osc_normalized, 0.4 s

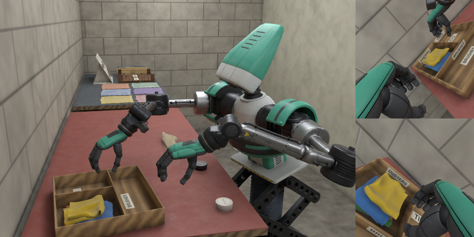R 684 -39 144, 14 0 -99, 99 -9 14, 40, tips 15 20 125, 21 74 125, 4 75 125, -13 75 122, -28 77 109. L 575 241 204, 22 -15 -96, -77 59 -26, 38, tips 15 -21 125, 21 -74 126, 4 -74 126, -13 -74 122, -28 -77 109. Base. Camera 1017 1040 641, -47 -84 -28, -87 49 0

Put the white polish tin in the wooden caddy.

[-0.119, -0.091, -0.022, 0.001, 0.010, 0.029, -0.78, -0.001, -0.104, 0.001, 0.000, 0.108, 0.001, 0.000, 0.106, 0.001, 0.000, 0.105, 0.001, 0.000, 0.088, -0.017, -0.052, -0.048, -0.064, 0.007, 0.022, 0.111, -0.77, -0.001, 0.111, 0.001, 0.000, -0.115, 0.001, 0.000, -0.114, 0.001, 0.000, -0.112, 0.001, 0.002, -0.097, -0.018, 0.000, 0.000, 0.000]
